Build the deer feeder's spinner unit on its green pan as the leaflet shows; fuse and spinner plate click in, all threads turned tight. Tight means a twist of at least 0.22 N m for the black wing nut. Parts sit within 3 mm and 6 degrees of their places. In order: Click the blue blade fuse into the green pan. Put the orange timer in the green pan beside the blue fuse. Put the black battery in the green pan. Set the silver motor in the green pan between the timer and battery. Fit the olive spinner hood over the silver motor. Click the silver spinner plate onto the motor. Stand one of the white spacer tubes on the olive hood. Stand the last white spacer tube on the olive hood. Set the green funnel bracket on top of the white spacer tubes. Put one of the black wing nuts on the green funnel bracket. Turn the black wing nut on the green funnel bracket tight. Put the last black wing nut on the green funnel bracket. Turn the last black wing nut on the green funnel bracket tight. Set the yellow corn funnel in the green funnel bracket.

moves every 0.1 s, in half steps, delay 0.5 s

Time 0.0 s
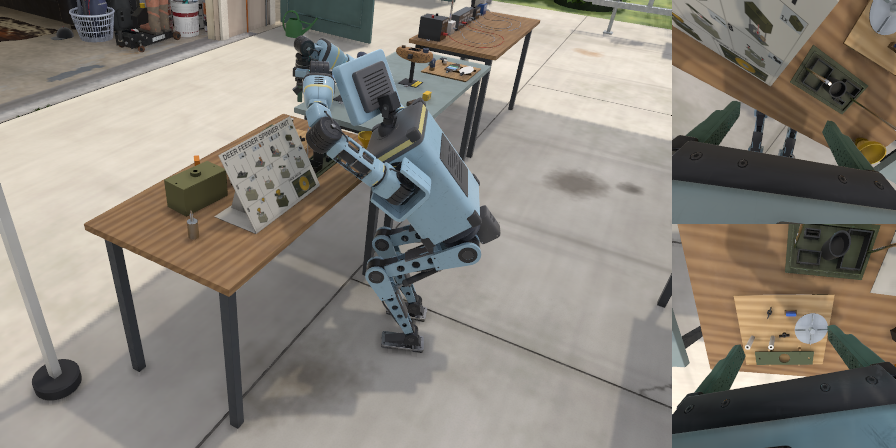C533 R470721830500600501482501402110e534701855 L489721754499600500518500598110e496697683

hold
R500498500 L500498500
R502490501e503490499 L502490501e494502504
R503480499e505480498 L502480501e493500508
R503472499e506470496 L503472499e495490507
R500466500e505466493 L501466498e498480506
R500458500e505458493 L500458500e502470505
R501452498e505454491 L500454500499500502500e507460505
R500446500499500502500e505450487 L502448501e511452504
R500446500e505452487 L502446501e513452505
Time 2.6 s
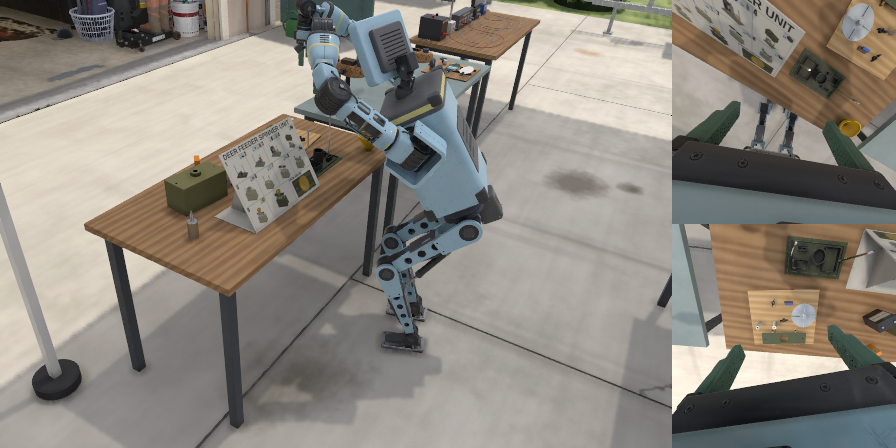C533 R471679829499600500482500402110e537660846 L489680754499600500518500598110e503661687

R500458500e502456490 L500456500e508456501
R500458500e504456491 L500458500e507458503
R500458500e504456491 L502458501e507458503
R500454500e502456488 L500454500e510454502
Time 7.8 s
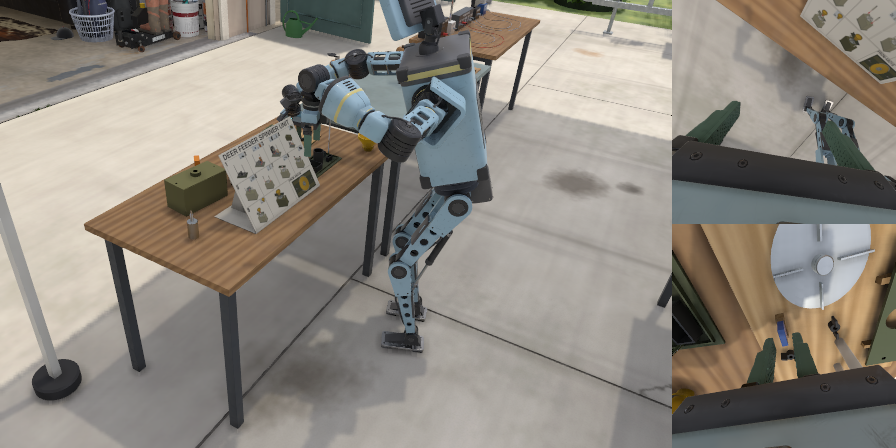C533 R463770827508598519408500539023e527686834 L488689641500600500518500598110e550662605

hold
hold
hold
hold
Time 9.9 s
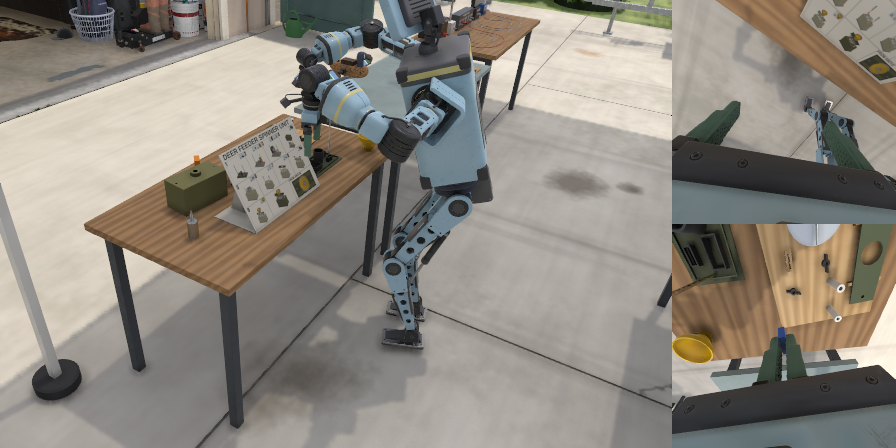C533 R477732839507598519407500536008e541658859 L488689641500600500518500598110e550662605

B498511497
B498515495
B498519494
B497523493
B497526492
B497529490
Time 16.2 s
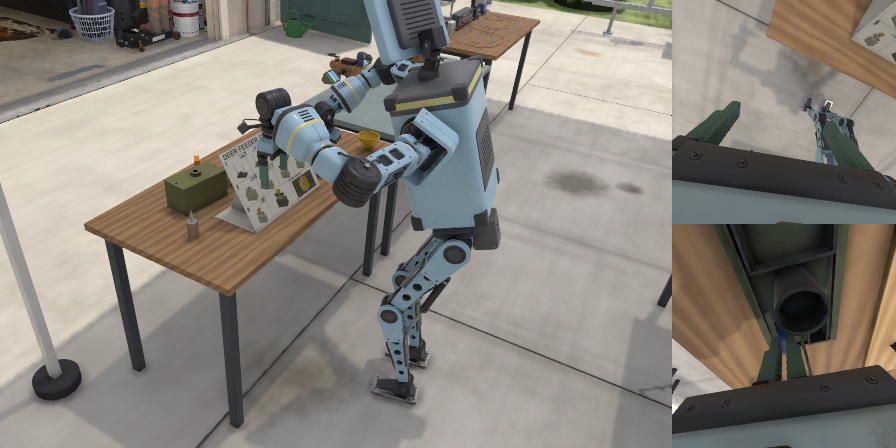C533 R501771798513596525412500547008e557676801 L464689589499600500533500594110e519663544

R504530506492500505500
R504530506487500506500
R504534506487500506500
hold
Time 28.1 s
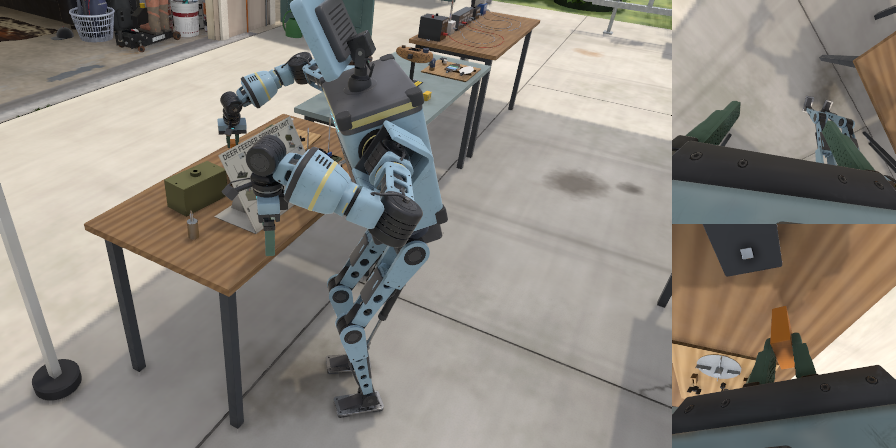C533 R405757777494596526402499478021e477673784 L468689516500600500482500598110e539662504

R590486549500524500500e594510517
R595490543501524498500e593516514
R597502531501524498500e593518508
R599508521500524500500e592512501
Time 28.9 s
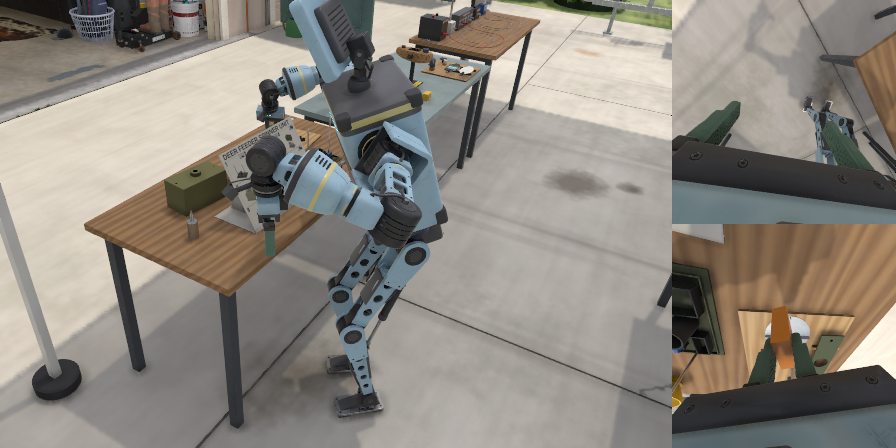C533 R444751797503596526401499512021e516676794 L468689516500600500482500598110e539663504

R599516514500524500500e582502476
R595516515501522498500e576500473
R577512510501518498500e565498475
R555508508500514500500
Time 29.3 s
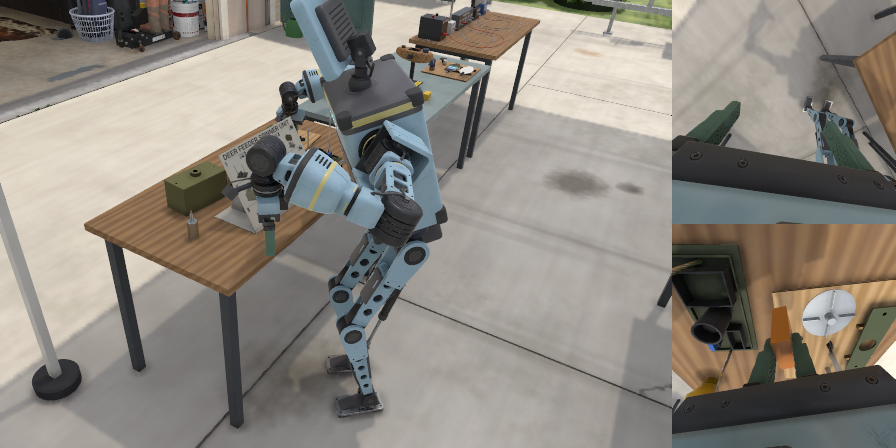C533 R466755801507596525405499530021e536678792 L468689516500600500482500598110e539662504

R526504504
R508500501
hold
hold
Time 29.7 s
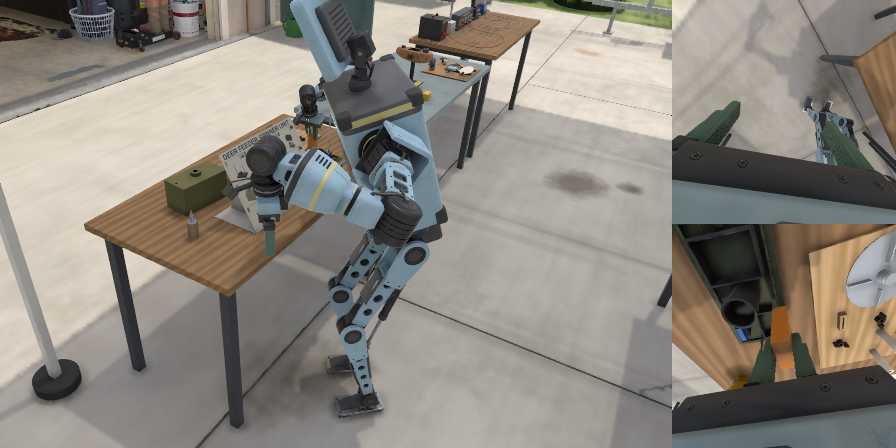C533 R484758803511596524410499543021e549678788 L468689516500600500482500598110e539662504

R503512497499500497500
R507524494
R504528495
R503528499
R500528500e493514502
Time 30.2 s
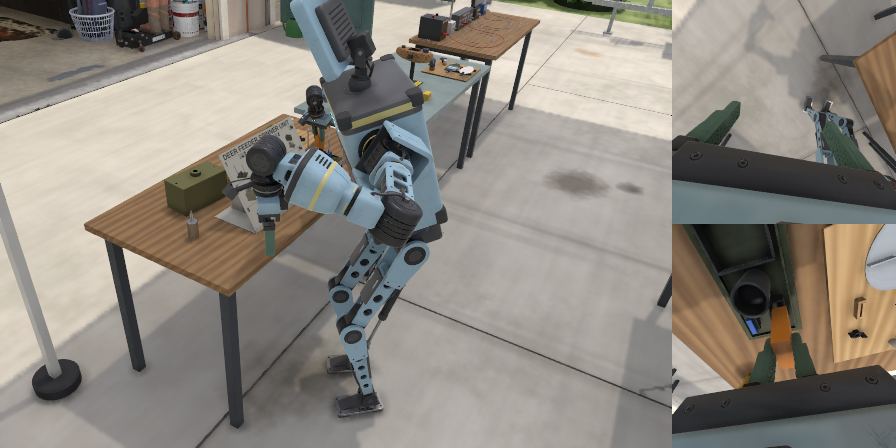C533 R490758804512596524412499547021e555677786 L468689516500600500482500598110e539662504

R500526500
R500516500
hold
hold
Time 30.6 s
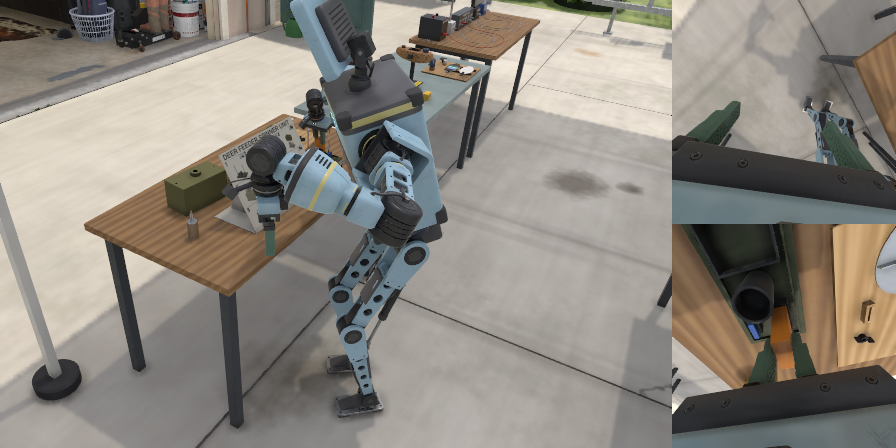C533 R490762803513596523412501547021e554678786 L468689516500600500482500598110e539662504

hold
R500502500501500498512
hold
hold
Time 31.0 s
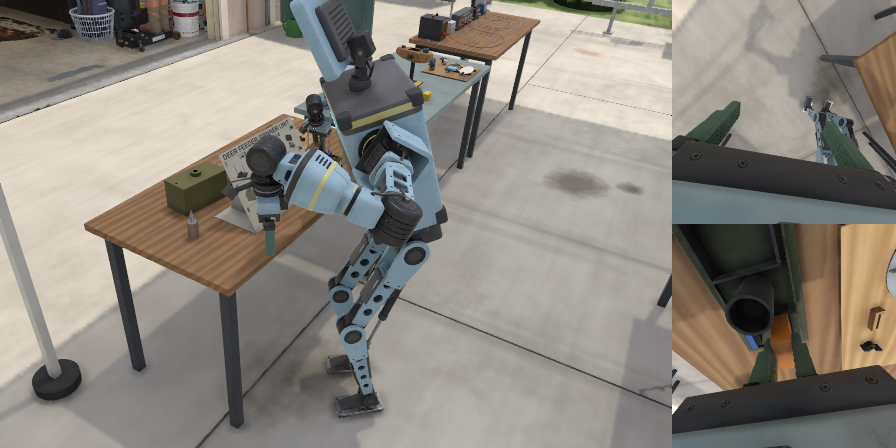C533 R490767803513596523412500547021e553680787 L468689516500600500482500598110e539662504

hold
hold
hold
R500472500
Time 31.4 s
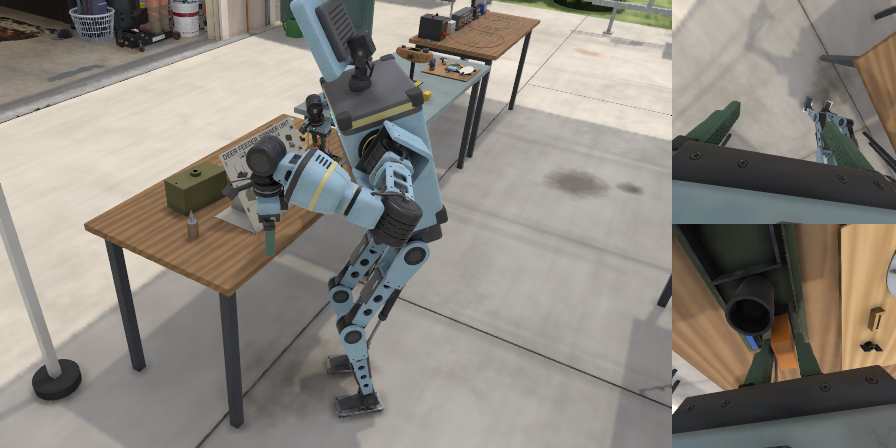C533 R490767803514596523412501547033e552679787 L468689516500600500482500598110e539662504

R496448499500502500500e515488495
R471446491500518500500e487500506
R440458484500536500500e445510522
R415474476501548498500e409514532
R404488472501556498540e390514531
R401494467503558499540e381506525
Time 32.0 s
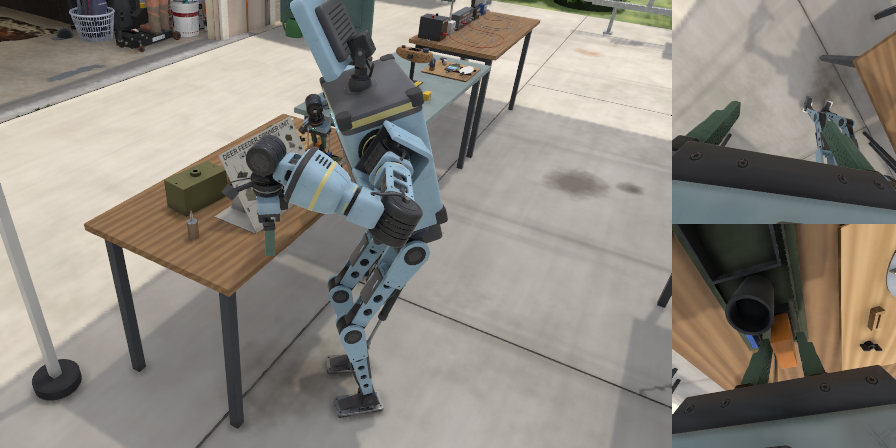C533 R490765803514596523412501547033e553679787 L468689516500600500482500598110e539662504

R403492463503556499540e381492519
R405492457503552499529e382486507
R406492454503548499500e389476500
R408492448500542500500e389468494
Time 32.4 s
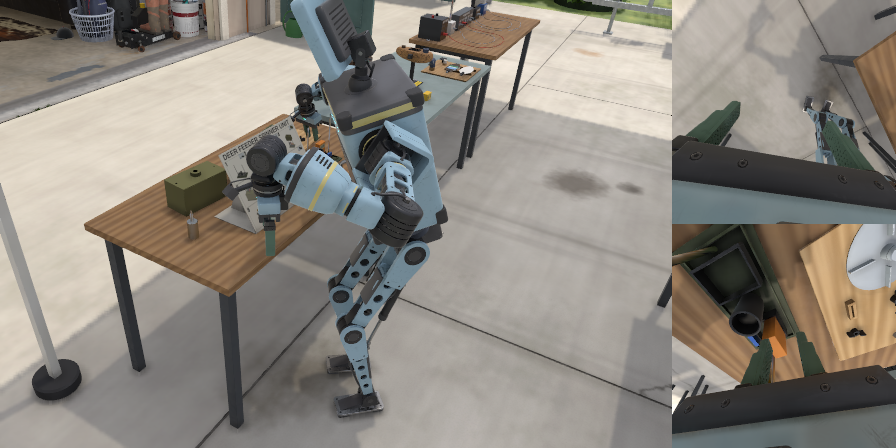C533 R480756800519596520425501566033e543680790 L468689516500600500482500598110e539662504

R412494443500534500500
R413494437500522500500
R416492434500512500500
R422494430
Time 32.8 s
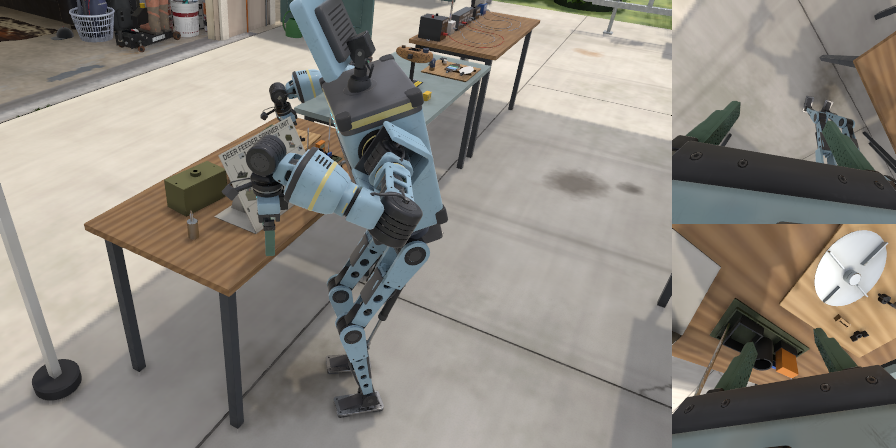C533 R459754792527596512458500591083e518679794 L468689516500600500482500598110e539663504

R425494427
R427492423e418482456
R432492421
R435492418
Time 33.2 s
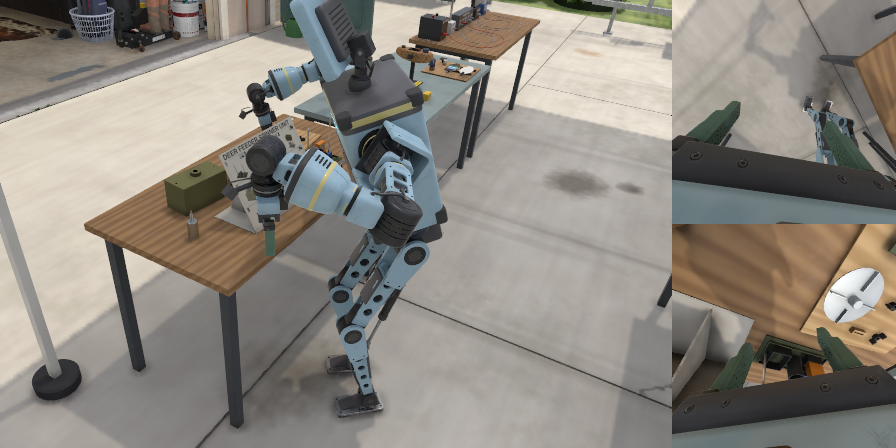C533 R437753778529595505483500599084e489672790 L468689516500600500482500598110e539662504

R443496419
R454496435
R468496456
R485498477
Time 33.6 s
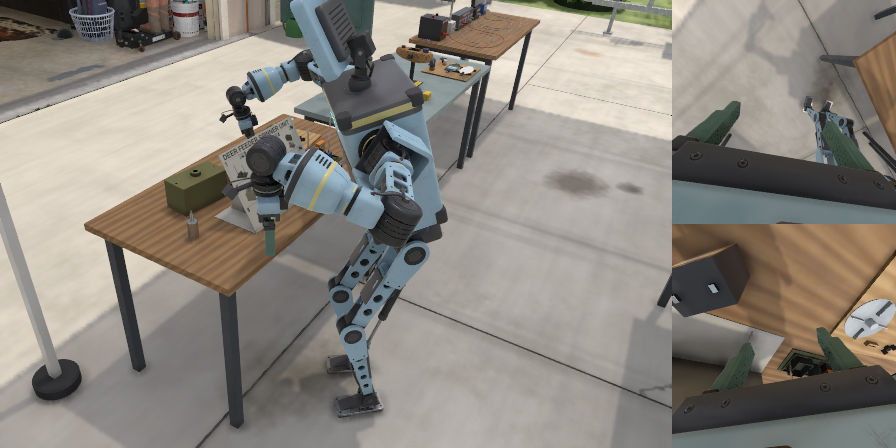C533 R421751762529595505484500599084e471669780 L468689516500600499482500598110e539662504

hold
hold
hold
hold
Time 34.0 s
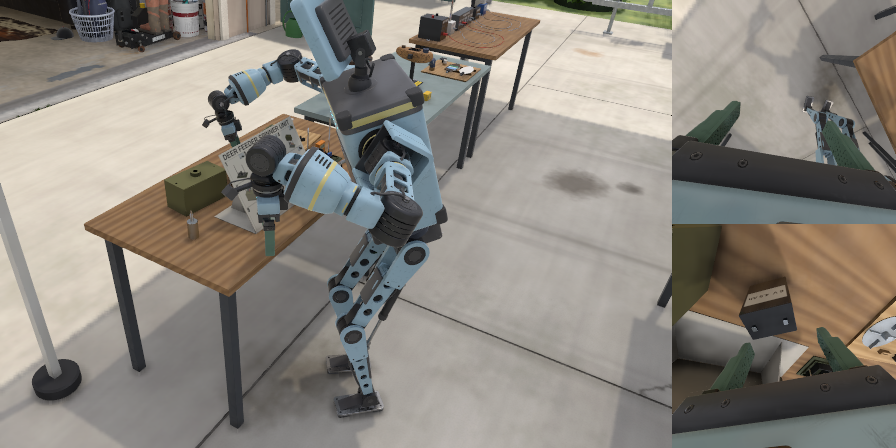C533 R410750747529595505484500599084e460669771 L468689516500600500482500598110e539662504

hold
R499518502
R501538503501500503500
R502546501
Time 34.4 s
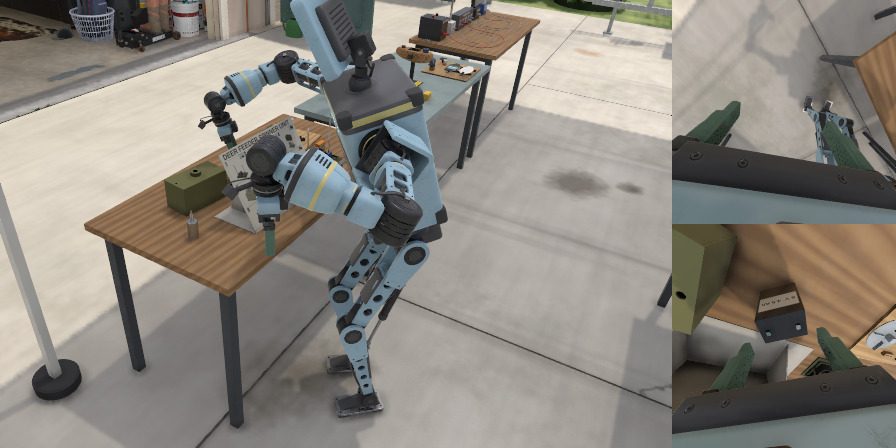C533 R409750745529595505484500599084e459669770 L468689516500600500482500598110e539662504

R500542500
R500538500
R500532500
R500518500
hold
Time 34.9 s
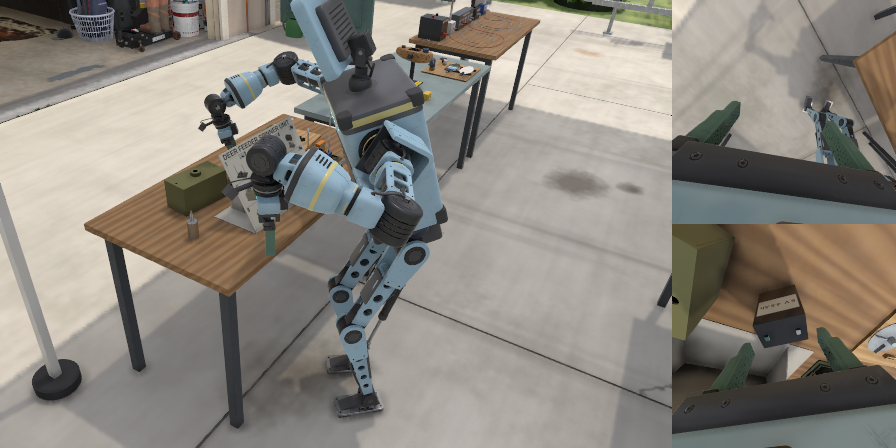C533 R409754745529596505484500599084e459671770 L468689516500600500482500598110e539662504

hold
R500500500500498500460
R500500500500498500460
R500500500500500500460
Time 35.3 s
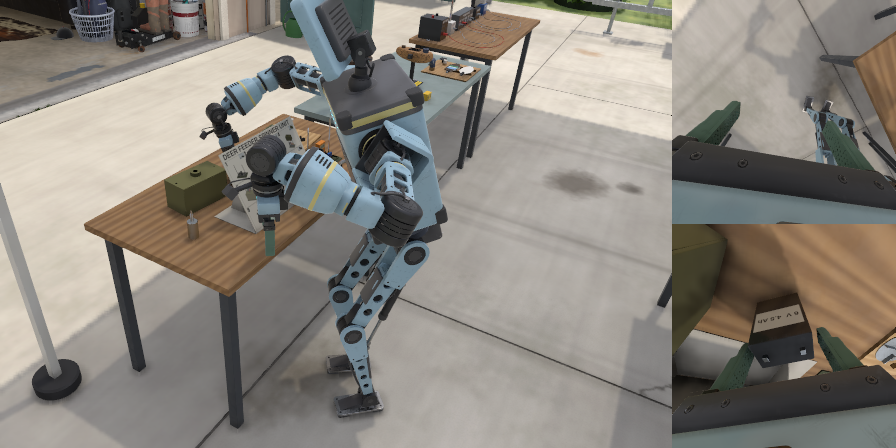C533 R409762745528596505484499599084e457675768 L468689516500600500482500598110e539662504

R500500500500500500490
R500500500500500500490
R500500500500500500490
hold
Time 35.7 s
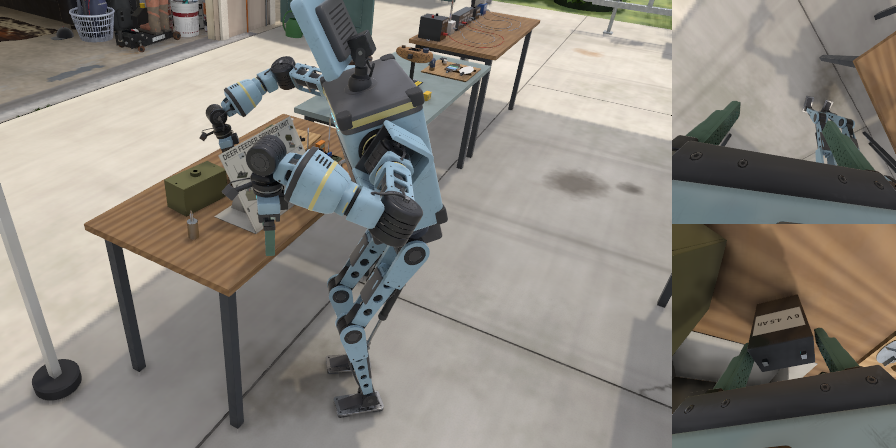C533 R409762745528596505483500599070e457675768 L468689516500600500482500598110e539662504

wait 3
R500492500
R503480503500504500500e504484506
R520466520500520500500
R540458541500538500500
R556458560500554500500
R562460567500562500500
R568466569498564499500
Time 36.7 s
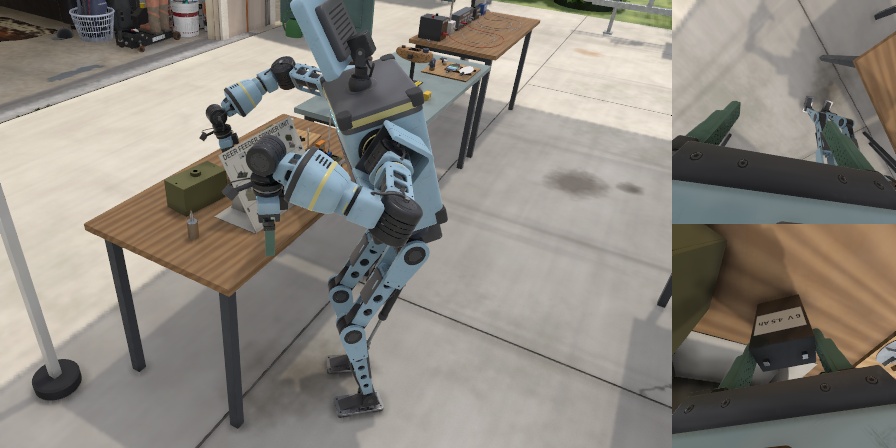C533 R409762745528596505483500599070e457675768 L468689516500600500482500598110e539662504

R566470568498564499500
R565468570501564498500
R565468572501564498500
R565470572500566500500
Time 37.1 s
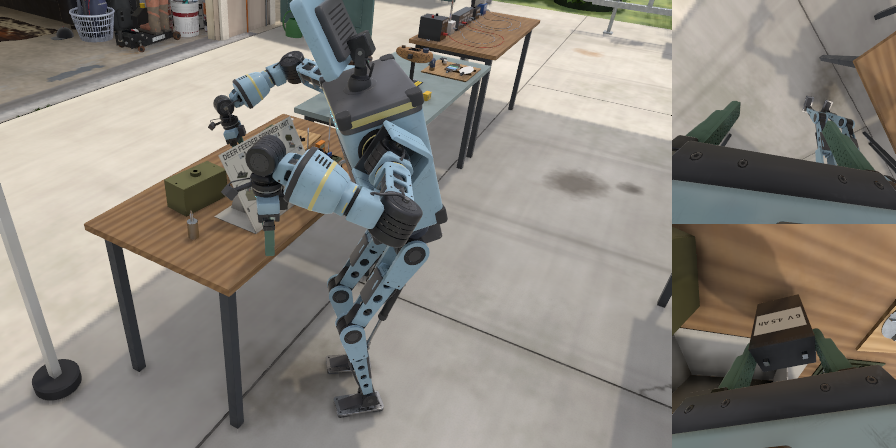C533 R416755753528596498508500600070e467671777 L468689516500600500482500598110e539662504

R565470570500566500500e611526518
R571472561498564499500e611530512
R577480546498564499500e612532504
R587486518500566500500e621526492
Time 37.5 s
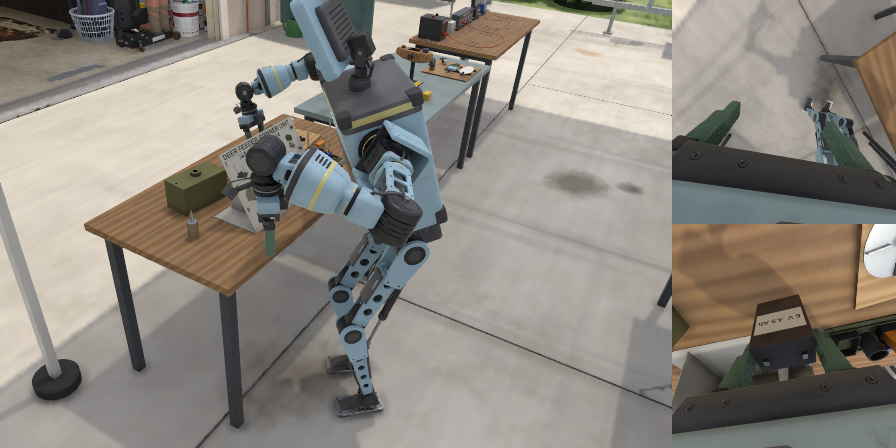C533 R432748770523596483559500581070e495673791 L468689516500600500482500598110e539662504

R595492491501566498500e627528482
R598494477499564497500e629526470
R597496477498564499500
R597496477500564500500
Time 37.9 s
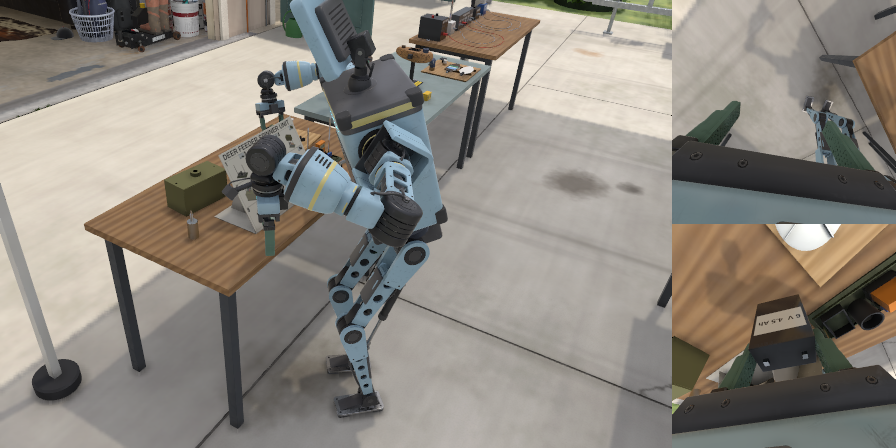C533 R447743784512596474590501544070e520679794 L468689517500600500482500598110e539662504

R591496479500562500500
R573496483498548499500
R552496488498534499500e562478461
R526496495500518500500e529478481
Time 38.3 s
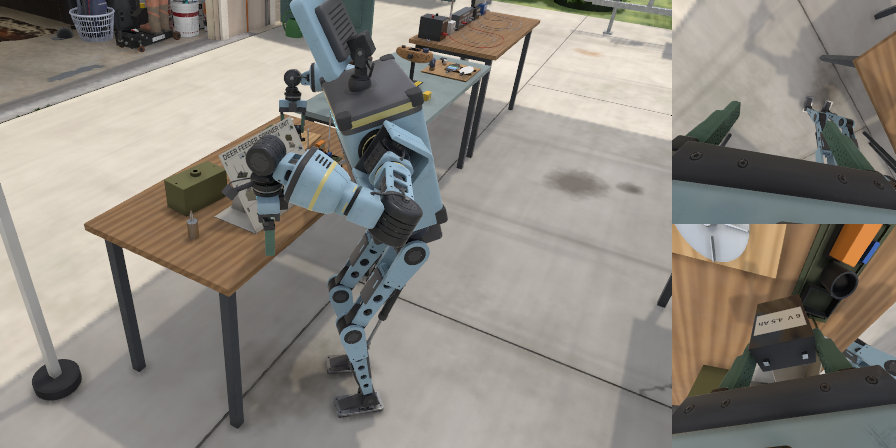C533 R467742783499596471600500496070e548684788 L468689516500600500482500598110e539662504

R509496499e508488495
hold
hold
R487504495498500499500e484484513
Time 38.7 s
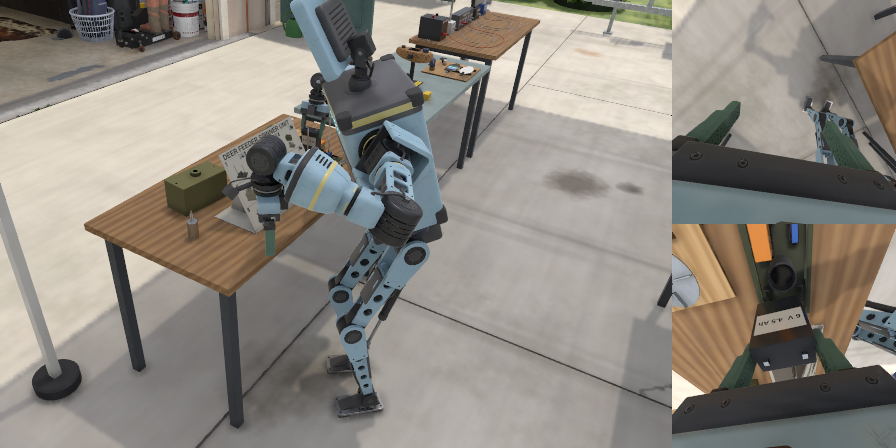C533 R483743779488596474591501460070e566683779 L468689516500600500482500598110e539662504

R475514493498498499500e469474525
R481536495e470478523
R493550497e471478519
R501546498
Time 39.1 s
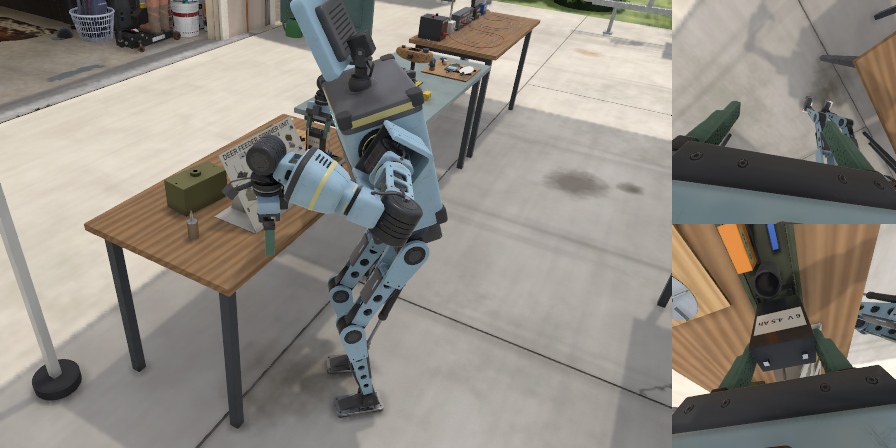C533 R487743778486596475588501452070e570680776 L468689516500600500482500598110e539662504

R502532501
R500526500
R501524498e486494508
R500522500e481488510
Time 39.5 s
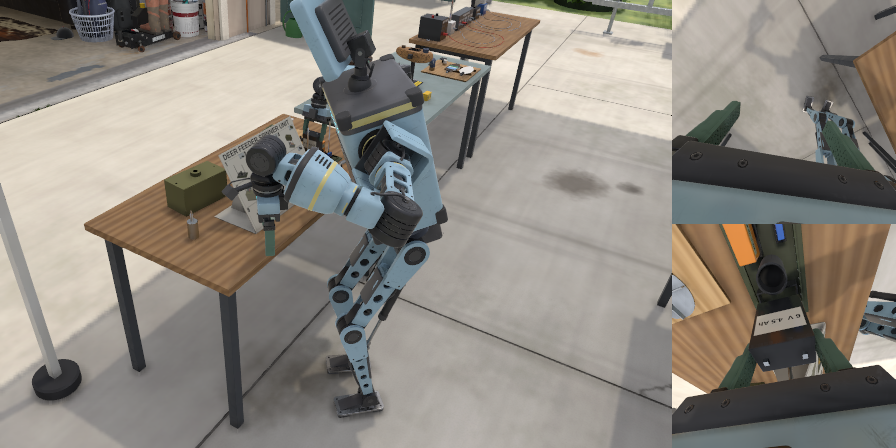C533 R483749777487596474588500453070e564676781 L468689516500600500482500598110e539662504

R502520501e481486510
R503512499
hold
hold
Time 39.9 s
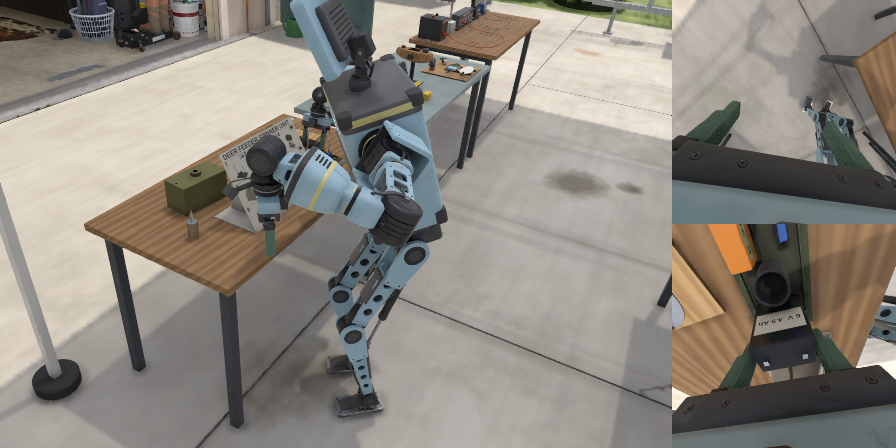C533 R483757777486596474588500453070e561675783 L468689516500600500482500598110e539662504

hold
R500502500501500498511
hold
hold
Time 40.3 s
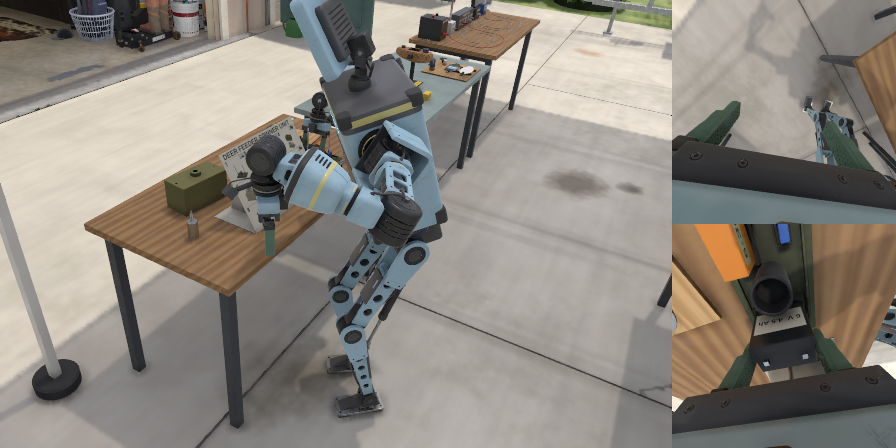C533 R483761777486596474588500453070e559673784 L468689516500600500482500598110e539662504

hold
hold
hold
R500470500
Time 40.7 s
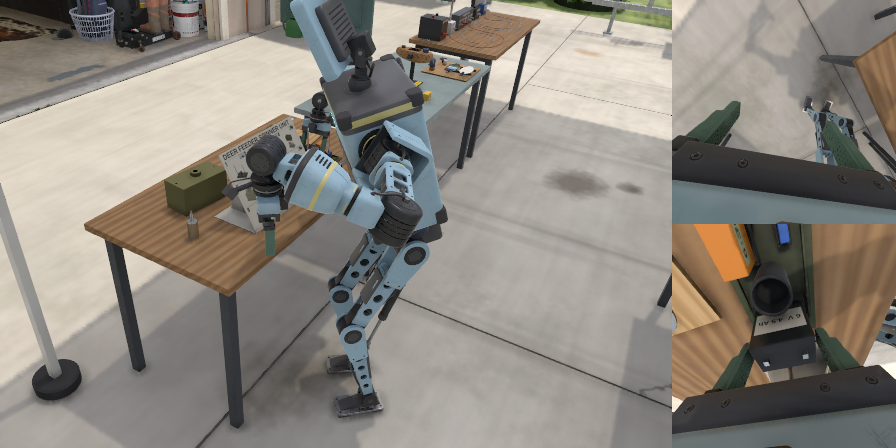C533 R483762777487596475588500453081e559673784 L468689516500600500482500598110e539662504

R500440500e521482489
R506418507502502501500e528476483
R514410514503502499500e531470480
R520406520506504496500e529466479
R522404526508504495470e527464478
R524402528508504495500e526464478
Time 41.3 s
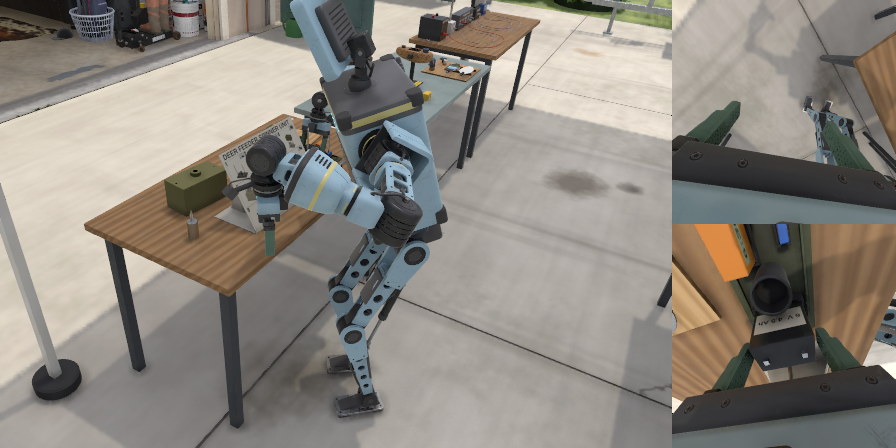C533 R483759777487596475588499453081e559672784 L468689516500600500482500598110e539662504

R525402529506504496500e521464478
R526404527506504496500e519466479
R524410526508504495500e513468483
R519428522e508484490
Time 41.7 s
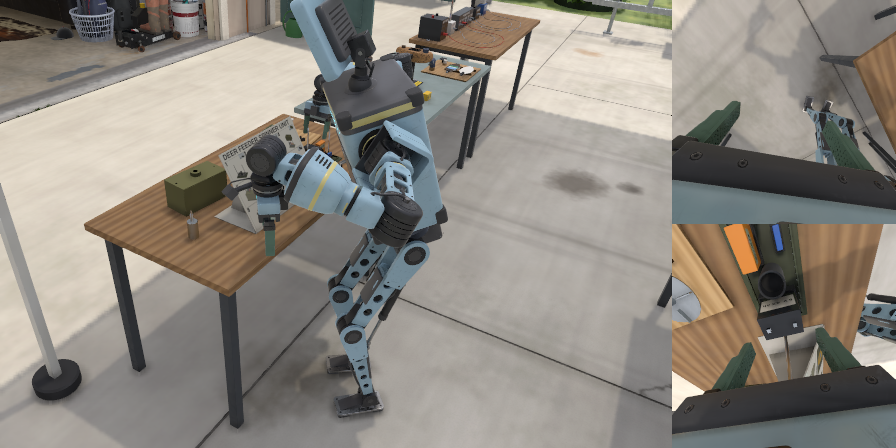C533 R486738780488597478587500451081e567664778 L468689516500600500482500598110e539662504

R513448516503502497500e506502496
R508474507e503508499
R501492503
hold
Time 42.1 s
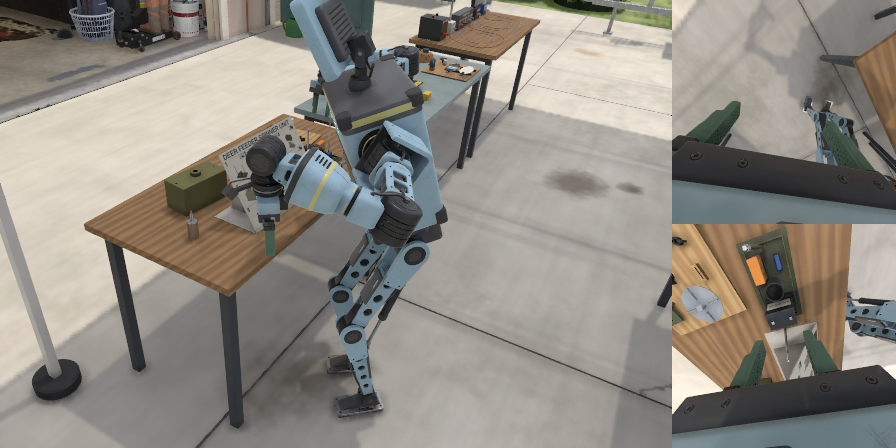C533 R492717786491598484586500449051e571657774 L468689516500600500482500598110e539662504

hold
hold
B502504504
B507511512
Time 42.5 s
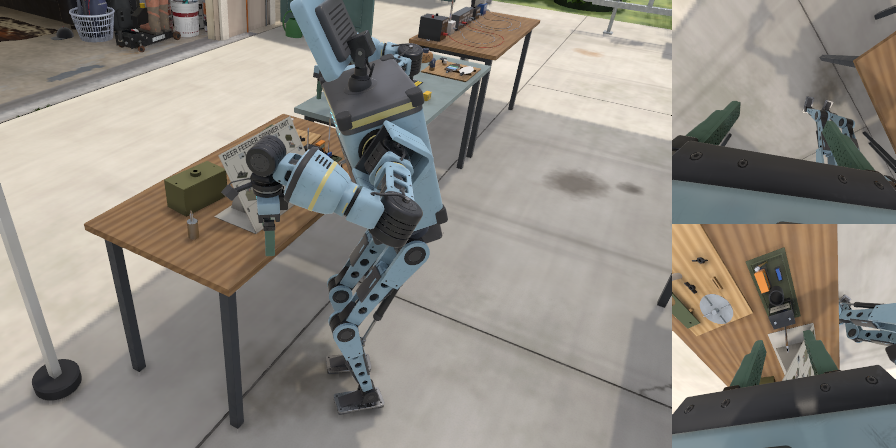C533 R494708789493599487585500447051e572657773 L468689516500600500482500598110e539662504

B512519522
B516525529
B519530534
B521533537
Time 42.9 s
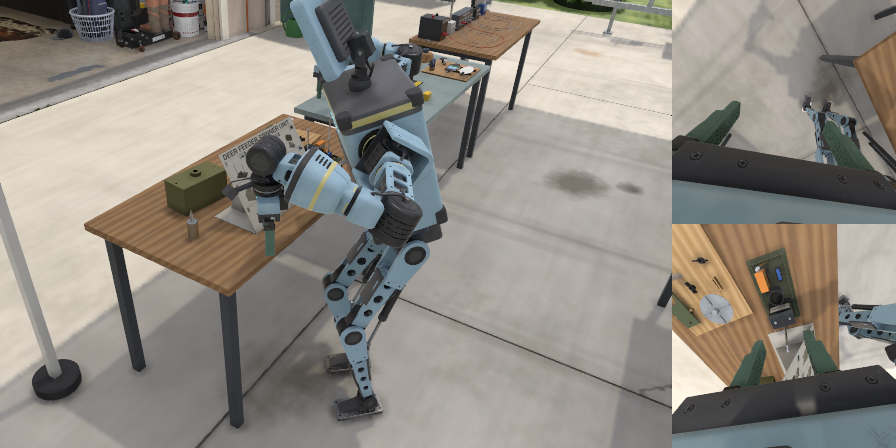C533 R494708789493599487585499447051e572657773 L468689516500600500482500598110e539662504

B521534539
B520532537
B519529533
B516525528
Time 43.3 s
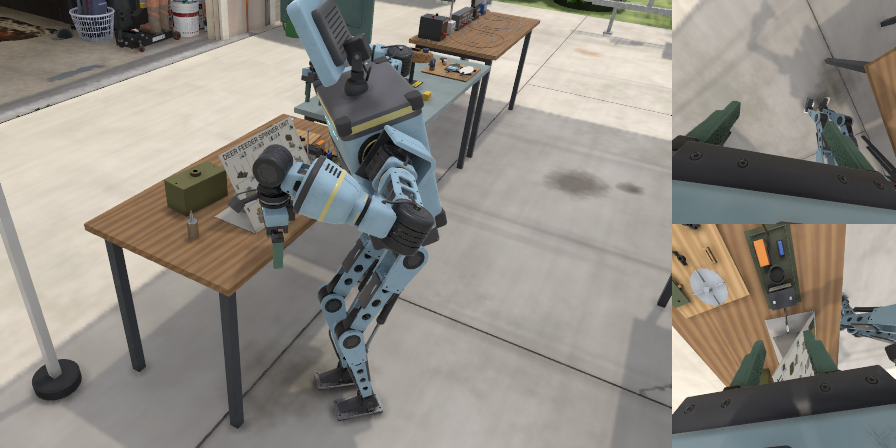C533 R478708773494599486589499455051e557657764 L475689499500600499474500596110e547662493

B511518521
B506510512
B503504506
B506506509
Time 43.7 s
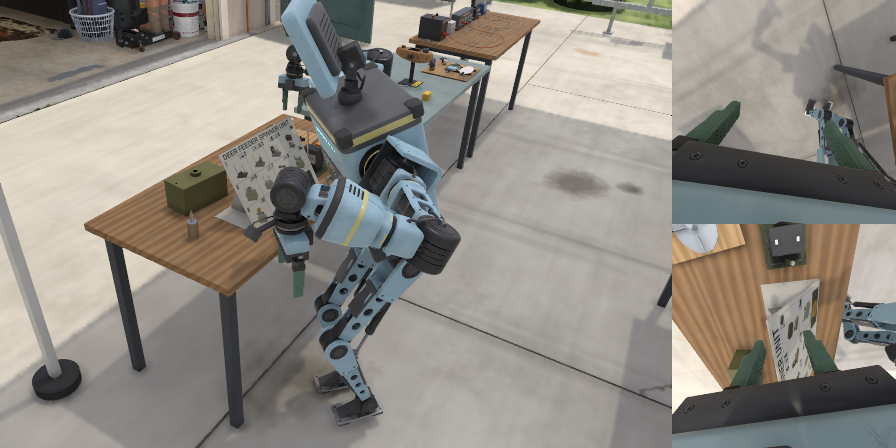C533 R459708750495599486594499465051e539657750 L486689477500600500463500593110e558662479

B514513519
B523522530
B529529538
B532532543
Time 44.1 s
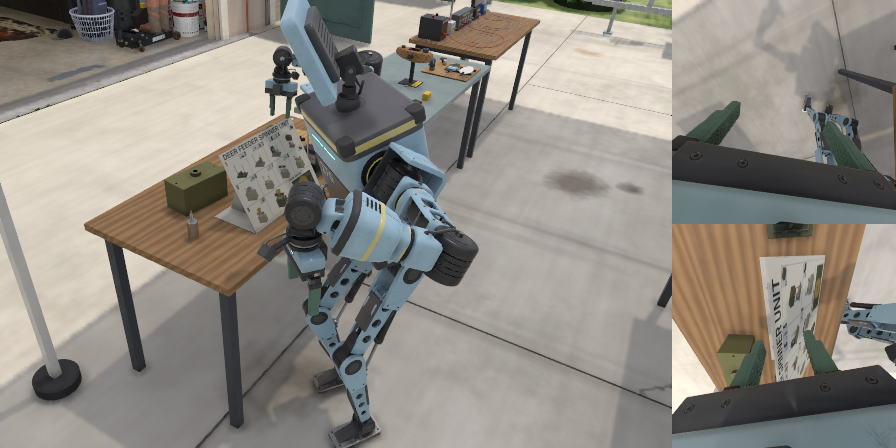C533 R453708741496599486595499469051e532657744 L492689469500600500459500591110e563662474

B533533544
B531531542
B526526535
R502500501 B519519527
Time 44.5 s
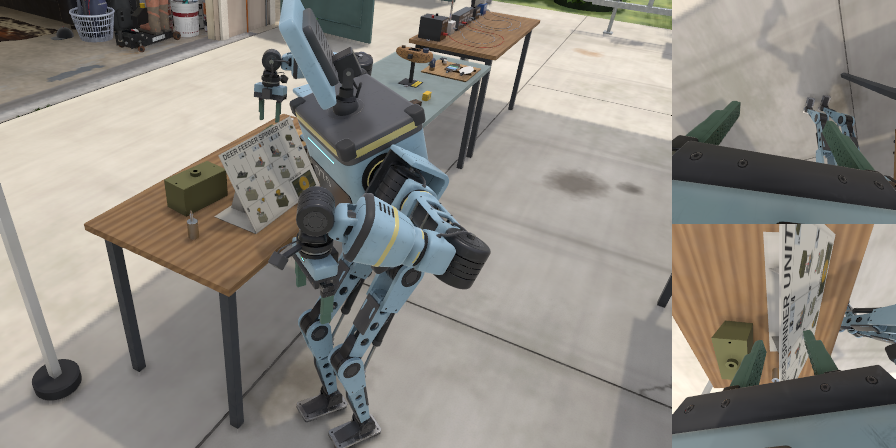C533 R442708728497599485597499475051e523657737 L498688459500600499453501588110e568662470

B511511516
B506505508
B511506512
B523514526
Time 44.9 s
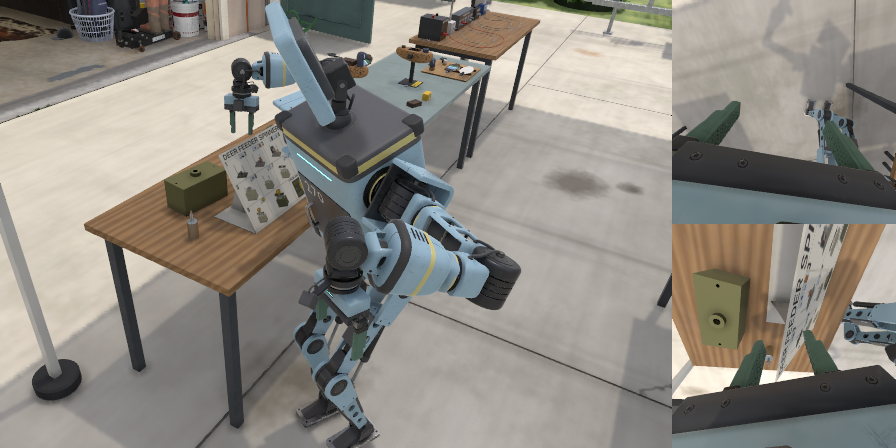C533 R420708693499599485599499489051e498657713 L513689435500600500441500581110e583662455

B535522541
B544528550
B547530552
B543528548
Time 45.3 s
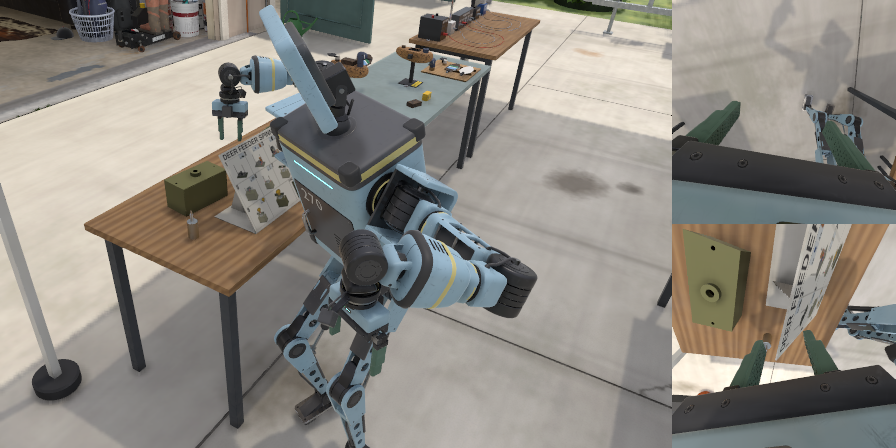C533 R415708685499599485600500493051e491657706 L519688431500600499438500579110e587662452

B535522540
B522514526
B509505511
hold
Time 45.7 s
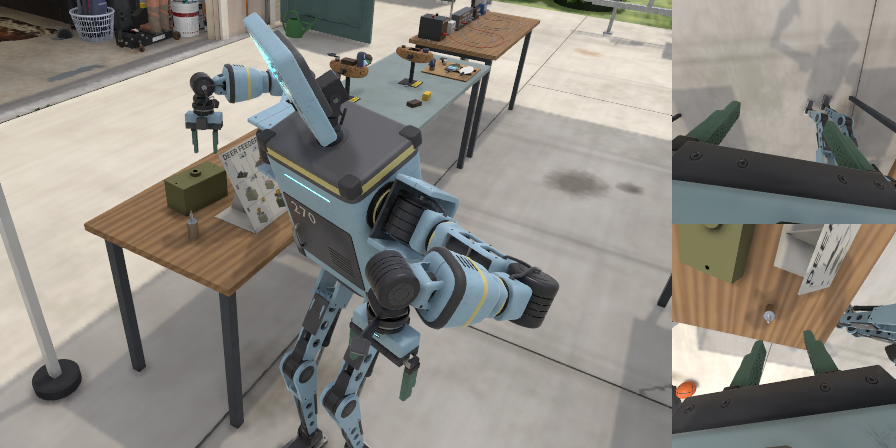C533 R395708649502599485600499507051e468657682 L532689411500600500428500569110e598662443

hold
hold
hold
hold
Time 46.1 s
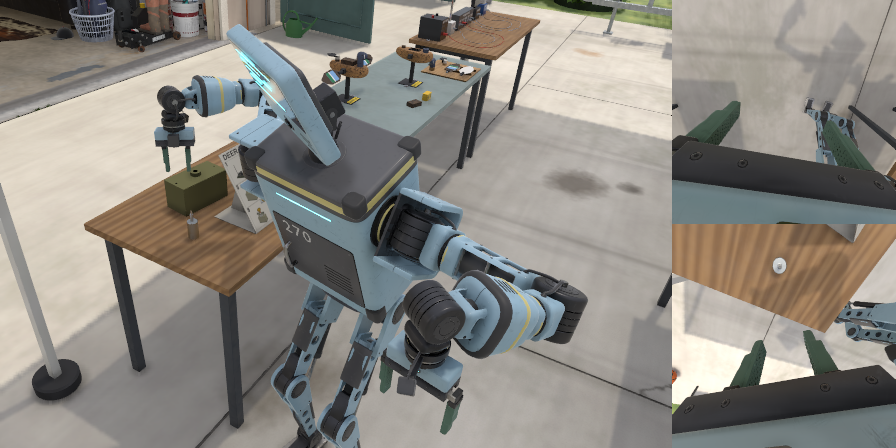C533 R386708625503599486599499515051e456657665 L543689400500600500422500563110e605662438

hold
hold
R486518510502500501500
R468536516504502501500
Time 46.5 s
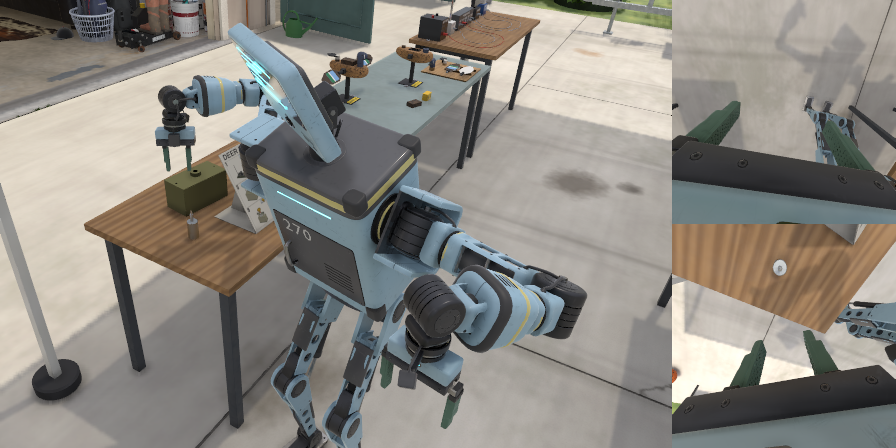C533 R387708628503599485599499515051e456657666 L543689402500600499423500563110e605662439

R456554526506504500500
R454566532508504501500e461516500
R465576536508504501500e471520502
R479582537507504503500e485520501
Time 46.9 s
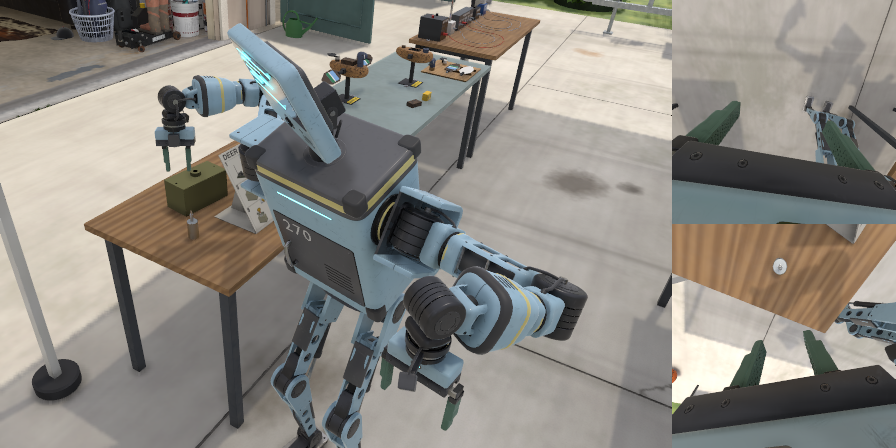C533 R385709628502599486599500515051e456657666 L543689402500600499423500563110e605662438

R504582536509504504500e504516501
R524580533510502502500e518516503
R541572528508504501500e531512503
R549566523508504501500e532492501
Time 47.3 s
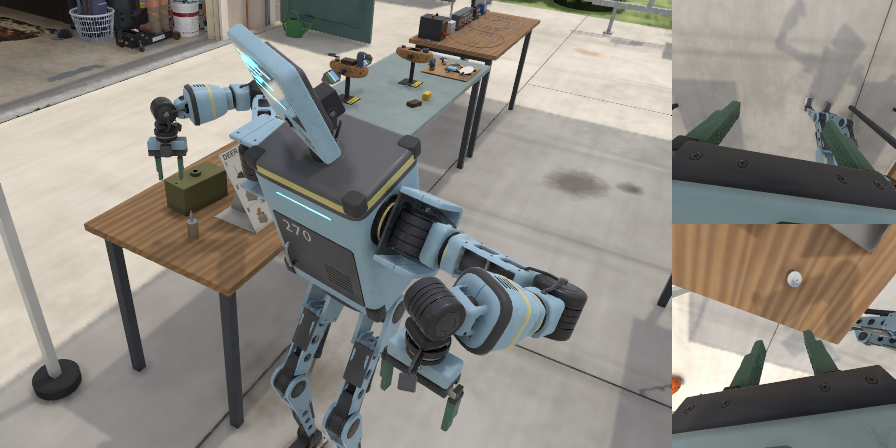C533 R377721633502599490599499512051e450659666 L543689402500600499423500563110e605662438

R545548517e520472499
R532530510504502501500e508464497
R517516506e501476496
Re499492497
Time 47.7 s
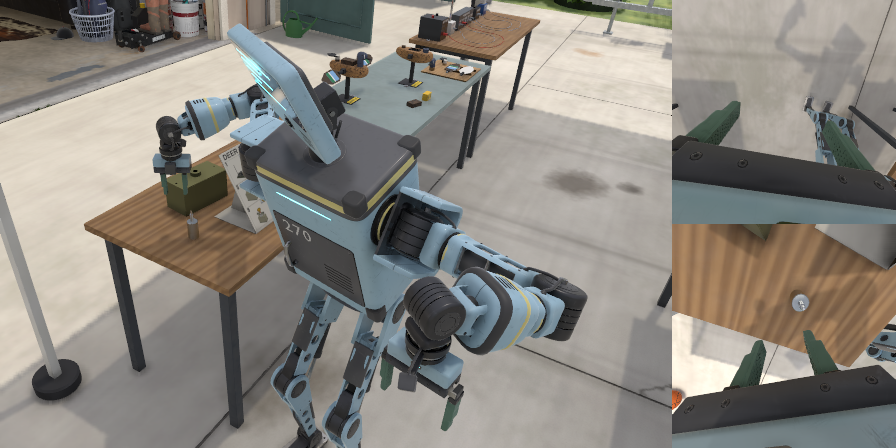C533 R380740641501600497600500510051e451664666 L543689402500600499423500563110e605662438

hold
hold
R502520501e485492499
R502540501503500499500e469486497
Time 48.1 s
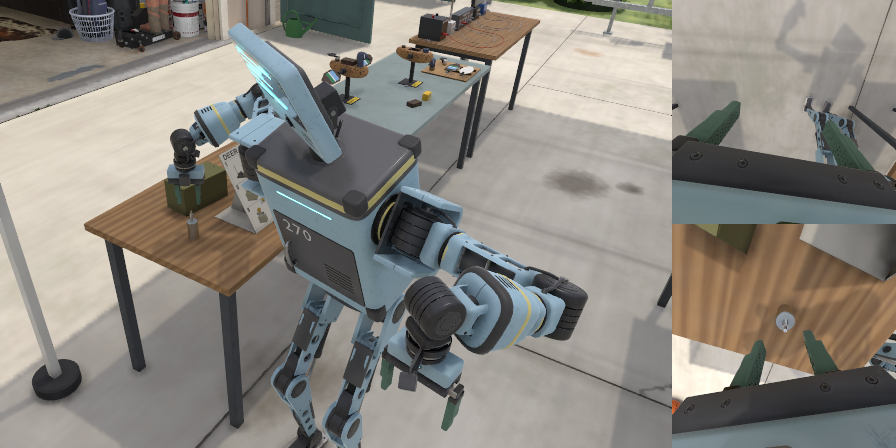C533 R388748644500600500600500508051e454658666 L543689402500600500423500563110e605662438

R499546502e461484496
R499544502e460486493
R499542502e458486493
R500542500e458490493
R500542500e465502495
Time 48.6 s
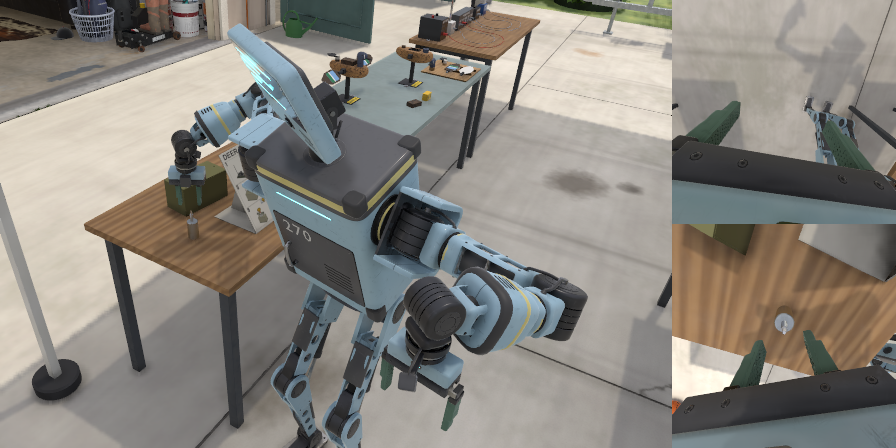C533 R388751644500600500600500508051e450657665 L543689402500600499423500563110e605662438

R502542501e475516497
R500538500
R500530500
R500518500
